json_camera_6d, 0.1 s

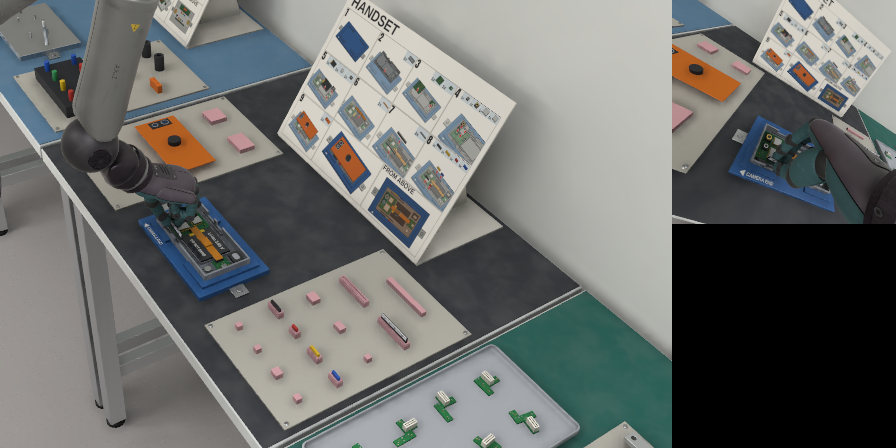R -260 -10 1425, -9 69 72, 87 -29 39, 0, tips 16 38 124, 24 52 126, 7 54 125, -10 41 62, -22 40 56. Base. Camera 979, 7 -76 -64
{"arm": {"position": [-0.260, -0.010, 1.425], "rotation": [-0.478, -0.665, 0.573, 0.874, -0.294, 0.387], "gripper": 0.000, "thumb": [0.016, 0.038, 0.124], "index": [0.024, 0.052, 0.126], "middle": [0.007, 0.054, 0.125], "ring": [-0.010, 0.041, 0.062], "little": [-0.022, 0.040, 0.056]}, "base": [0.000, 0.000, 0.000]}

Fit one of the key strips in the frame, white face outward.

{"arm": {"position": [-0.261, -0.003, 1.431], "rotation": [-0.470, -0.668, 0.578, 0.878, -0.289, 0.381], "gripper": 0.000, "thumb": [0.017, 0.042, 0.123], "index": [0.023, 0.050, 0.125], "middle": [0.006, 0.053, 0.124], "ring": [-0.010, 0.041, 0.062], "little": [-0.021, 0.040, 0.056]}, "base": [0.000, 0.000, 0.000]}
